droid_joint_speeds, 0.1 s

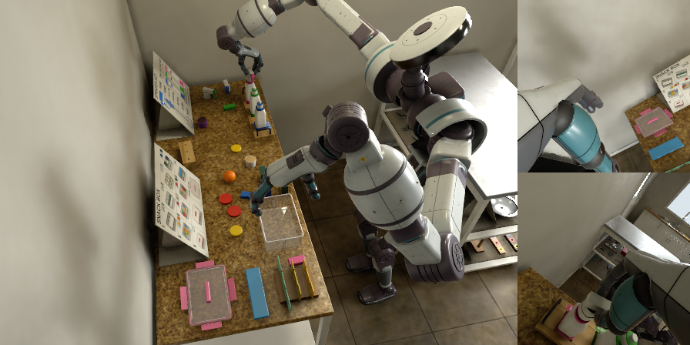R joints -22 126 3 77 121 -94 167, 532 -731 225, -1 -2 -100, -99 -11 2, 21, tips 21 37 153, 34 77 155, 10 78 154. L joints 108 58 -34 96 71 -112 24, 664 447 633, 0 0 -100, -100 0 0, 119, tips 21 14 152, 30 -130 154, 6 -130 154. Torso joints 495. Base. Camera 839 1047 1398, -12 -67 -73, -98 21 -3

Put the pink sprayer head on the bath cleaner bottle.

[0.00, 0.00, 0.00, 0.00, 0.00, 0.00, 0.00, 0.72, 0.010, -0.031, -0.003, 0.001, 0.045, -0.002, 0.000, 0.045, -0.002, 0.00, 0.00, 0.00, 0.00, 0.00, 0.00, 0.00, 0.00, 0.000, 0.000, 0.000, 0.000, 0.000, 0.000, 0.000, 0.000, 0.000, 0.000, 0.000, 0.000, 0.00]
